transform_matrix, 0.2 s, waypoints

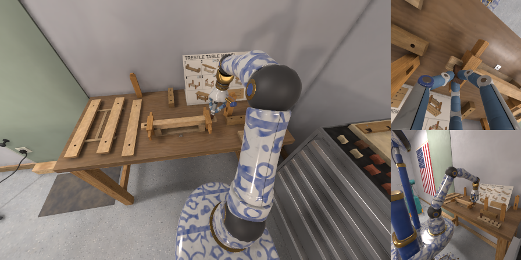R 550 -37 124, 4 12 -99, 1 99 12, 9, tips 0 -12 147, 11 6 147, -12 6 148. Base. Camera 16 140 643, 63 -9 -77, -14 -99 0
matrix: -0.999 0.011 0.035 0.550 0.015 0.993 0.116 -0.037 -0.034 0.116 -0.993 0.124; gripper: 0.009; thumb: 0.000 -0.012 0.147; index: 0.011 0.006 0.147; middle: -0.012 0.006 0.148
base: 0.000 0.000 0.000

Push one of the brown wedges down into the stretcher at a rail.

matrix: -0.999 0.011 0.036 0.549 0.015 0.993 0.116 -0.037 -0.034 0.116 -0.993 0.117; gripper: 0.000; thumb: 0.000 -0.008 0.145; index: -0.001 0.002 0.141; middle: 0.000 0.003 0.142
